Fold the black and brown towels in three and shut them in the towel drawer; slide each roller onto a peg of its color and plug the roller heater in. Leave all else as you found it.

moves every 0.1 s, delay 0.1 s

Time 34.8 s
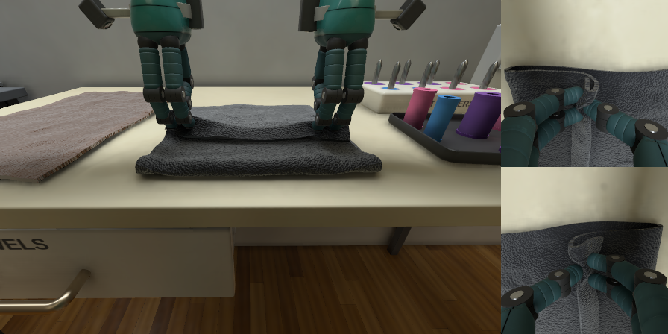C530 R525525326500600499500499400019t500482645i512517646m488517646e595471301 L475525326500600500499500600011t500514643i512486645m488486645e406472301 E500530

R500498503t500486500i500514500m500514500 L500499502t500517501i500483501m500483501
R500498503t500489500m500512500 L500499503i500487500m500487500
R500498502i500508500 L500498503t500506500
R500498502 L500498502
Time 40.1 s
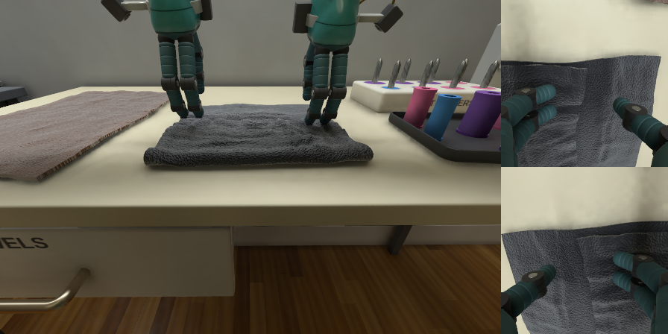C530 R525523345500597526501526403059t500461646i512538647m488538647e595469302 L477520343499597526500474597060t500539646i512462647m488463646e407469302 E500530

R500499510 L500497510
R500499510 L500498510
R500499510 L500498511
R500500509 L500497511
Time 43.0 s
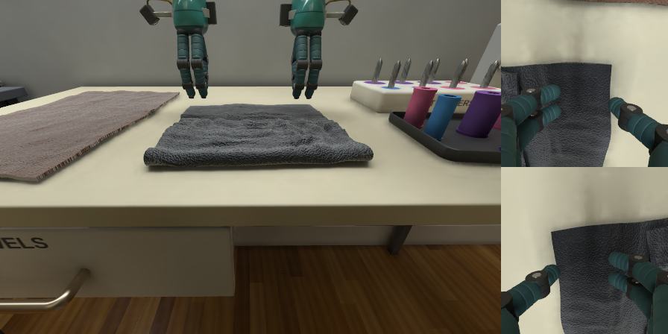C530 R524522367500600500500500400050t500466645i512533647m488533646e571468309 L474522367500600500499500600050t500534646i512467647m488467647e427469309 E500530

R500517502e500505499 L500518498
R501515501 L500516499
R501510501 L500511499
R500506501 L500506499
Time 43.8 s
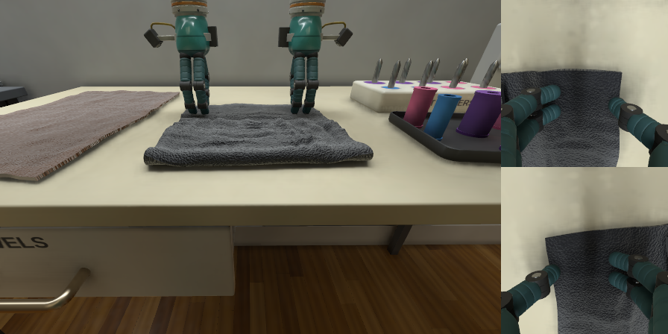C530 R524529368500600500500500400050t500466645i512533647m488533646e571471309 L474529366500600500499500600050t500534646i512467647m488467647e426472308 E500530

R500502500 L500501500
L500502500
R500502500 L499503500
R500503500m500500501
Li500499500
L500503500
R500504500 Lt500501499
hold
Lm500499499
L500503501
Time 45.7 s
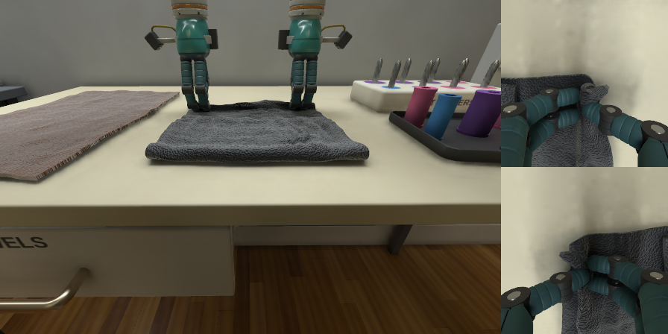C530 R524530368500600500500500400000t500496636i512510641m488509641e571471309 L474531366500600500499500600001t500507636i512488641m488489641e426473308 E500530

R500503500t500502502i500494500m500494500 L499503501t500495501i500508499m500506500
R501504500t500499503i500497500m500497500 Lt500498501i500505499m500504500
R501505501t500494505i500501502m500501502 Lt500503503i500502500m500501501
R501505501t500494504i500502501 L500505500t500505504i500500501m500499501
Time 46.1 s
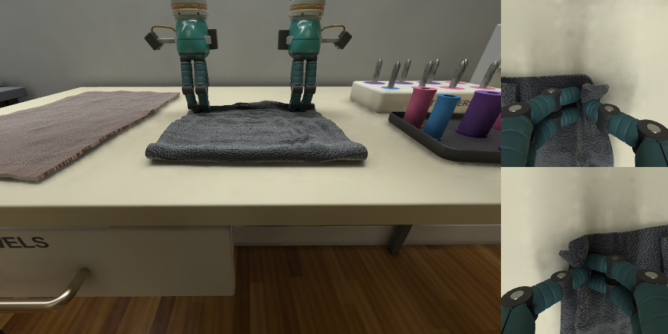C530 R524530368500600500500500400000t500494640i512510644m488509644e571471309 L474530366500600500499500600002t500507640i512488644m488489644e426473309 E500530

R501504500t500491504i500505502m500505502 Lt500508504i500497501m500496501
R501504500t500487503i500511502m500511502 L500504500t500513504i500491502m500490502
Rt500484503i500515502m500516502 Lt500516503i500487502m500486502
Rt500485502i500515502m500516502 Lt500515503i500486502m500487502
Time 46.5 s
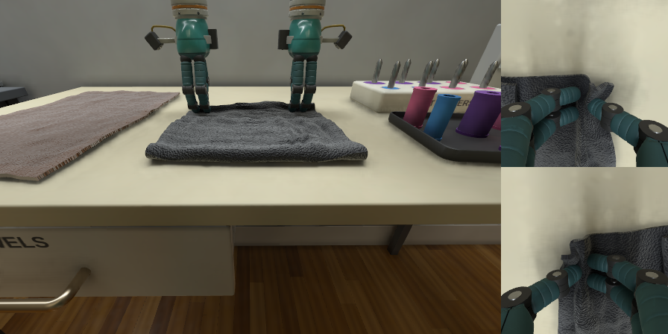C530 R524530368500600500500500400012t500485644i512514645m488513645e571471309 L474530366500600500499500600013t500515643i512485645m488484645e426473309 E500530

Rt500487502i500513502m500515502 Lt500513502i500487502m500489502
R500504500t500489501i500510501m500512501 L499504500t500510502i500489502m500491502
Rt500491501i500509501m500511501 Lm500493501
R500504500t500498501i500501501m500502501 L500504500t500499501i500500501m500500501
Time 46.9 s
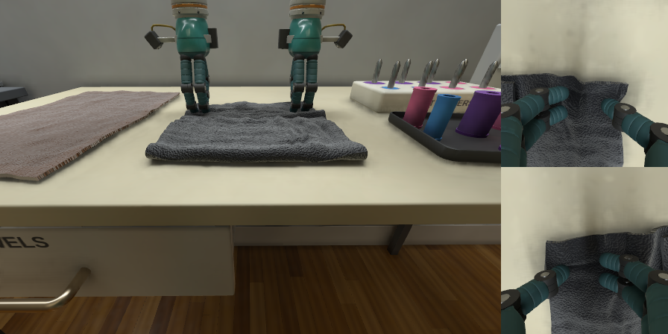C530 R524530368500600500500500400033t500474645i512525646m488524646e571471309 L473530366500600500499500600037t500528645i512474646m488474646e426473309 E500530

Rt500515496i500489498m500489498 Lt500483495i500512497m500513497
Rt500532486i500475492m500475492 L500504500t500466485i500525491m500527491
Rt500541475i500467485m500466485 Lt500457474i500535484m500536483
Rt500531480i500472487m500472487 L500502500t500469480i500528487m500528486
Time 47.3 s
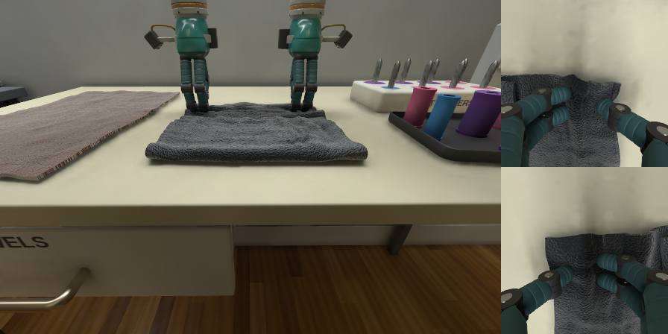C530 R524530368500600500500500400000t500494638i512510642m488511642e571472309 L473530366500600500499500600002t500508638i512488642m488489642e426473308 E500530

Rt500519490i500481492m500481492 Lt500479488i500521492m500520491
R500501500t500514494i500486495m500485495 L500501500t500484492i500516494m500516494
R500502500t500510497i500489497m500489497 L500503500t500488495i500512496m500512496
R500503500t500507499i500492498m500492498 Lt500491498i500509498m500509498
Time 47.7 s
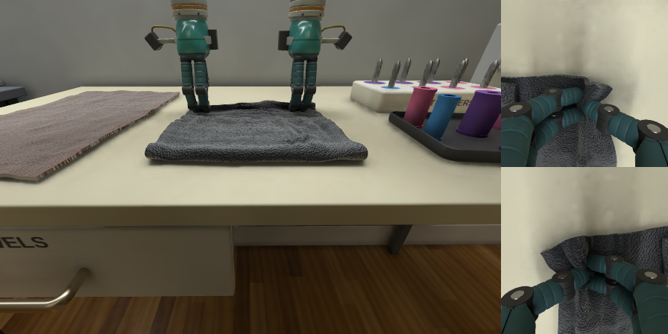C530 R524530368500600500500500400000t500496638i512508643m488509643e571472309 L474531366500600500499500600000t500507639i512490643m488491643e426473308 E500530

R500504500t500502501i500496499m500495499 Lt500497500i500505499m500505499
Rt500497503i500499501m500499501 L499504500t500501502i500501501m500501501
Rt500495504i500501501m500500501 Lt500502502
Rt500495504i500501501m500501501
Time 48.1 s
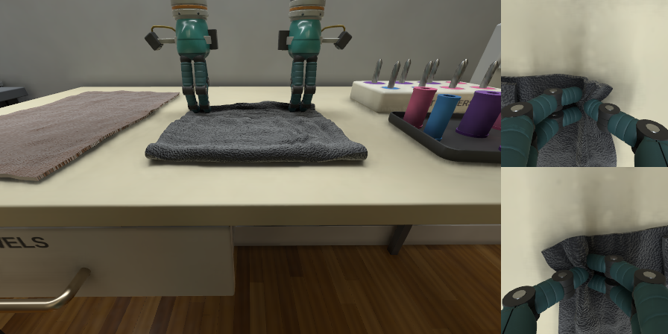C530 R524530368500600500500500400000t500494641i512509644m488509644e571471309 L474530366500600500499500600001t500508641i512490644m488490644e426473308 E500530

Rt500495503i500503501m500502501 Lm500501500
Rt500493503i500505502m500505502 L500504500t500498500i500503499m500503499
R501504500t500503499i500497499m500497499 Lt500485493i500513495m500514494
Rt500513494i500489496m500490496 Lt500472482i500524487m500524487
Rt500523487i500482492m500482492 Lt500468476i500529483m500529483
R500503500t500526483i500479489m500479489 L499503500
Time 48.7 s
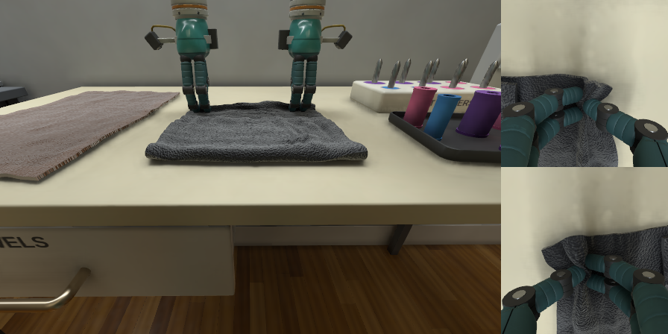C530 R524530368500600500500500400000t500494642i512507644m488507644e571471309 L474530366500600500499500600000t500506641i512491644m488492644e426473309 E500530

Rt500532476i500473484m500474485 Li500528484
Rt500532475i500472484m500473484
R501504500 L500504500i500528484
Ri500473484m500473484
Rt500532475
Lt500469477
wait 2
R501500500 L499500500
R501497499 L499497499
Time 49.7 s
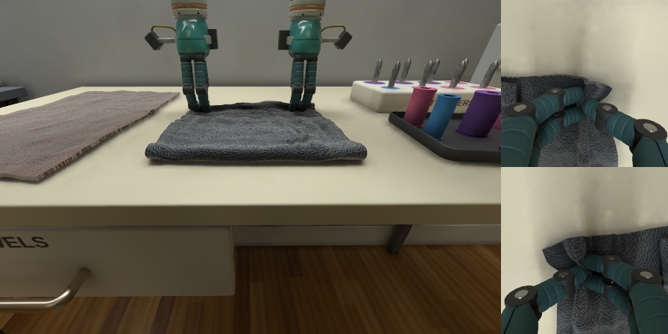C530 R524530368500600500500500400000t500495642i512506644m488506644e571471309 L474530366500600500500500600000t500506641i512492644m488492644e426473308 E500530

R500492499 L500492498
R500487498 L500486498500500501500
R501485496 L499484496
R501486494 L500486495
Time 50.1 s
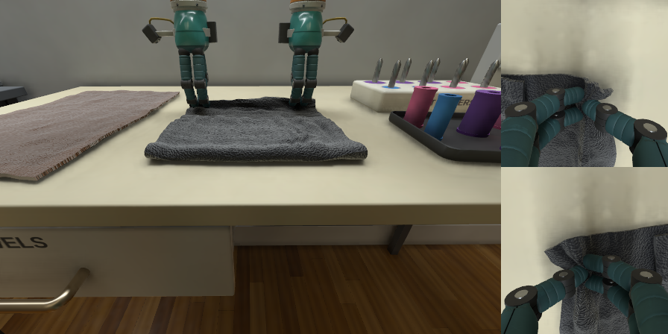C530 R524526367500600500500500400000t500495642i512506644m488506644e572469309 L473526365499600500500500600000t500506641i512492644m488492644e425470308 E500530

R500487493 L500488494
R500488492 L499488492
R500489491 L499488491
R500489490 L500490490
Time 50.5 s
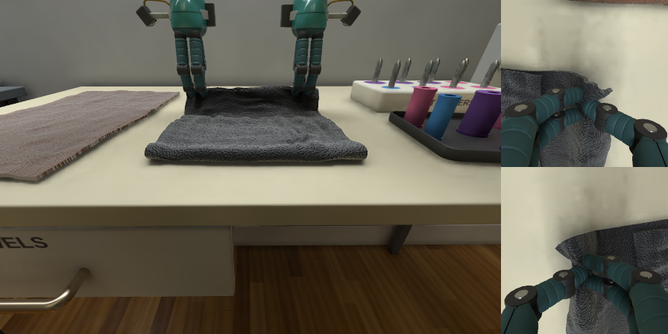C530 R524520364500600500500500400000t500495642i512506644m488506644e575467309 L473521362499600500500500600000t500506641i512492644m488492644e422468308 E500530

R501490489 L500491489
R500491488 L499491488
R500493487 L500492488
R500494487 L500494488
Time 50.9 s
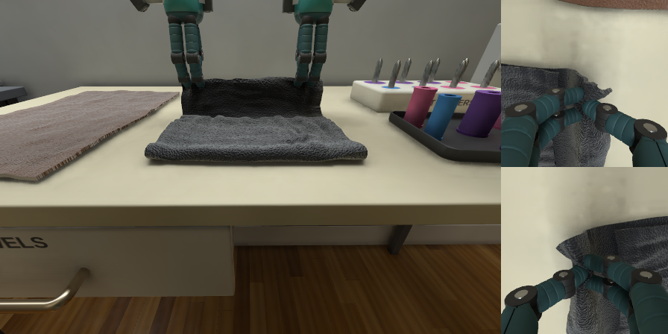C530 R524516359500600500500500400000t500495642i512506644m488506644e579465308 L473516357499600500500500600000t500506641i512492644m488492644e419466307 E500530

R501495487 L500496487
R501496486 L499497486
R500498485e509496497 L499497486
R500498486 L500498487
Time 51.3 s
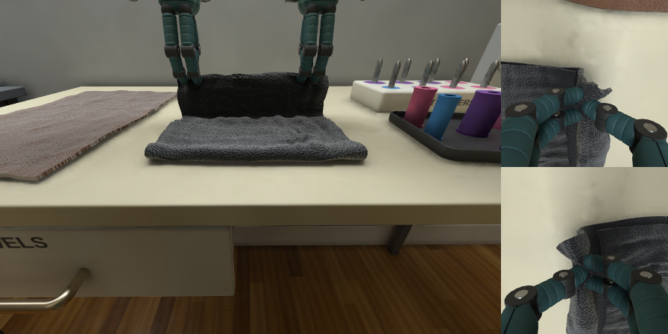C530 R524514352500600500500500400000t500495642i512506644m488506644e583464306 L473515351499600500500500600000t500506641i512492644m488492644e415466306 E500530

R500498488 L500498489
R501500491 L500500492
L500500496
hold
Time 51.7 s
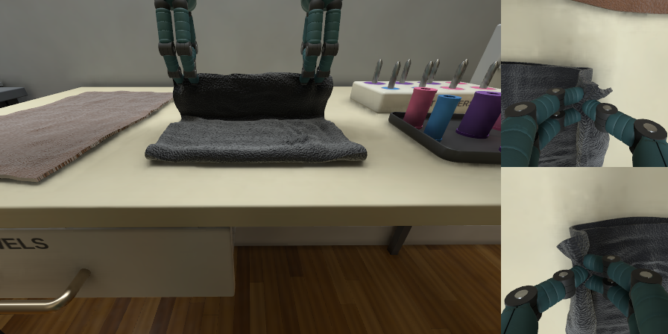C530 R524514348500600500500500400000t500495642i512506644m488506644e586464306 L474514347499600500500500600000t500506641i512492644m488492644e413466305 E500530

hold
hold
hold
R500500499
R500501497500499500500 L500501497
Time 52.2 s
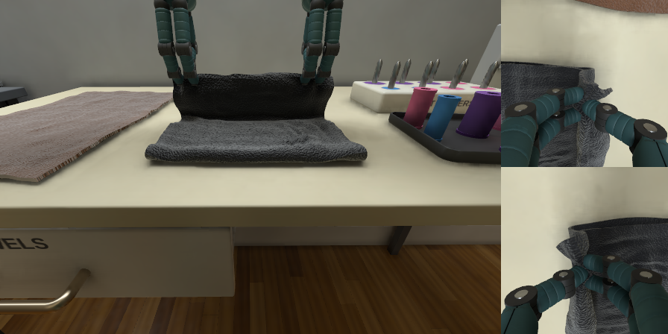C530 R524514348500600500500500400000t500495642i512506644m488506644e585464306 L473514347499600500500500600000t500506641i512492644m488492644e413466305 E500530

R500501494 L500501494
R500502490 L500501491
R499502487 L500502488
R499503487 L500503487
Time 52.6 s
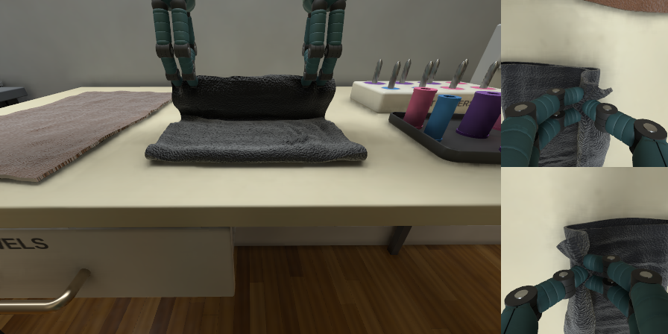C530 R524514344500600500501500400000t500495642i512506644m488506644e587465305 L474515343499600500500500600000t500506641i512492644m488492644e411467304 E500530

R499503487 L500503487
R500504487 L501504487499500499500
R500505487 L501505487
R499506487 L500506487
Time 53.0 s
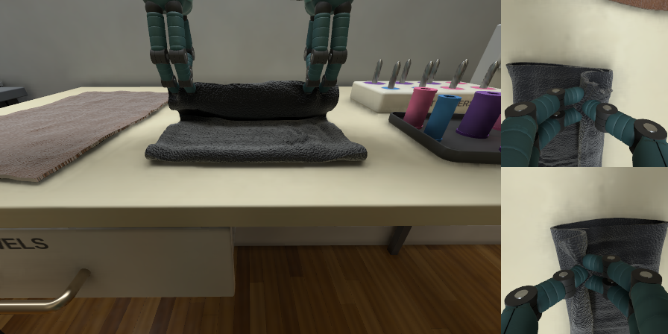C530 R524516338500600500501500400000t500495642i512506644m488506644e590466304 L474517337500600499500501600000t500506641i512492644m488492644e409468303 E500530

R499507488 L500506488
R500508489 L500507489
R500509489 L500509489
R500509489 L500509489
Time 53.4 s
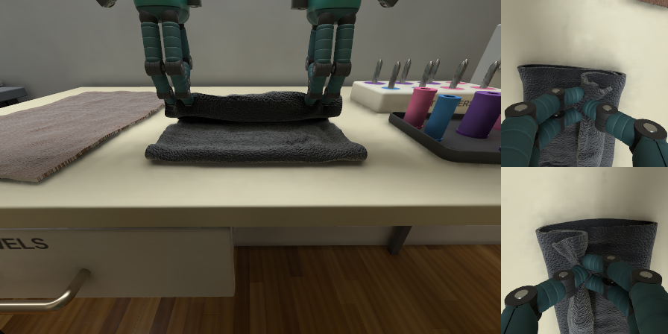C530 R524520333500600500501500400000t500495642i512506644m488506644e592468303 L474520332500600499500501600000t500506641i512492644m488492644e406470302 E500530

R500508490 L500508490
R500507492 L500507492
R500505494 L500506494
R500503497 L500503497
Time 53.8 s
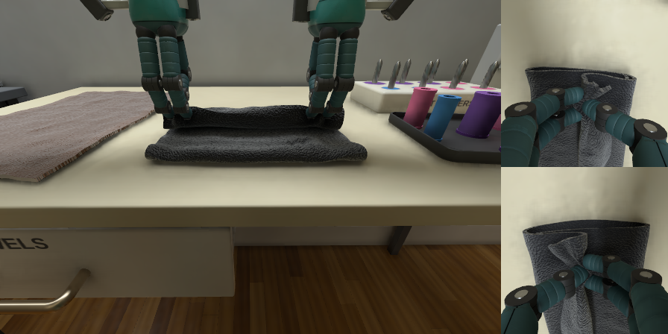C530 R524523329500600500501500400000t500495642i512506644m488506644e593470302 L474523329500600499500501600000t500506641i512492644m488492644e405471301 E500530

hold
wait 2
R500500499t500529478i500476486m500476486 L500500499t500473481i500524486m500525486
Rt500515491i500488494m500489494 Lt500475484i500522488m500523488
R501500498t500491502i500509502m500509502 L500500498t500484491i500514493m500515493
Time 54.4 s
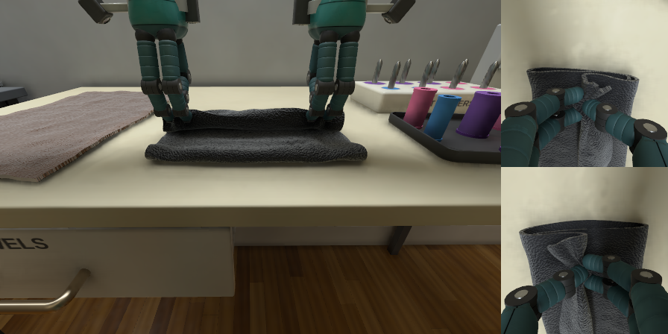C530 R523523329500600500501500400000t500495642i512506644m488506644e593470302 L474523328500600499500501600000t500506641i512492644m488492644e405471301 E500530

R500499497t500488504i500510503m500510503 L500500497501500500500t500499499i500501499m500502499
R500499496t500479504i500518503m500518503 L500500496t500516504i500486502m500486502
R500500496t500484503 L500500496t500518504i500484502m500484502
R500500497t500492500i500508500m500508500 L500500497t500519504i500485502m500484502
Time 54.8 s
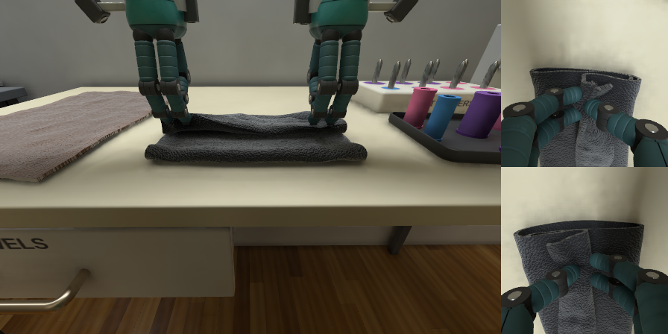C530 R524523328500600500501500400022t500480646i512519647m488519646e594470302 L474523327500600500500500600011t500514643i512486645m488486645e404471301 E500530

R500500497i500502500m500502500 L500500497t500508501i500493501m500493501
L500500497t500501500i500499500m500499500
R500500498 Li500501500
L500500499
